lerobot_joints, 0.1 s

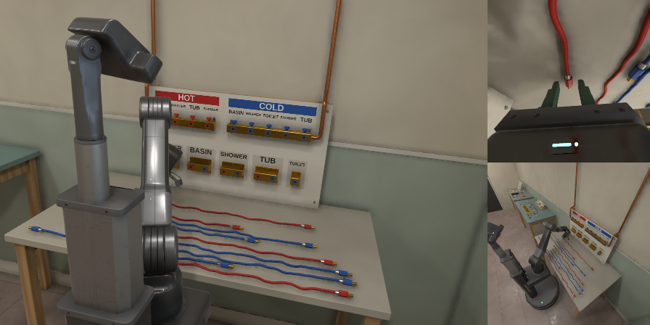R joints -25 54 63 34 55 -84, 630 313 834, -1 50 -87, -100 -1 0, 36. Torso joints 397. Base. Camera -701 -380 1531, 92 19 -34, 23 -97 6
{"j1.pos": -24.6, "j2.pos": 54.3, "j3.pos": 62.6, "j4.pos": 33.7, "j5.pos": 55.0, "j6.pos": -83.6, "grip.pos": 33, "t1.pos": 396.6, "forward.pos": 0.0, "left.pos": 0.0, "turn_left.pos": 0.0}

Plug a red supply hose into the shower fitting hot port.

{"j1.pos": -25.2, "j2.pos": 55.4, "j3.pos": 62.3, "j4.pos": 34.3, "j5.pos": 54.0, "j6.pos": -83.7, "grip.pos": 33, "t1.pos": 396.7, "forward.pos": -0.1, "left.pos": 0.2, "turn_left.pos": 0.0}
